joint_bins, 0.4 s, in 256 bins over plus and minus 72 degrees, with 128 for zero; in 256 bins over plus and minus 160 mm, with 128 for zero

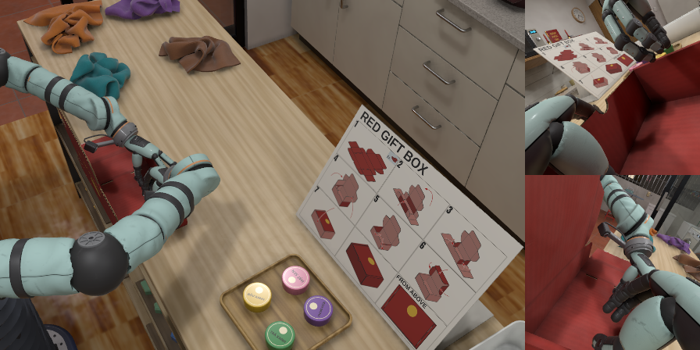R joints 91 54 -91 77 -51 72 105, 501 -107 946, -38 13 -92, 15 99 7, 24, tips 11 24 103, 18 61 105, 4 61 105. L joints 65 43 -67 88 89 -24 12, 551 -5 879, 1 -48 -88, -66 65 -36, 75, tips 16 4 103, 17 -78 107, 4 -90 105. Torso joints 235. Base. Camera 306 -921 1897, 34 59 -74, 87 -50 0

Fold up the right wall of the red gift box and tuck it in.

125 121 126 131 126 108 144 126 129 123 129 128 131 128 128 131 128 128 128 128 128 128 128 128 241 126 128 128 128 127 128 128 128 128 128 128 128 128
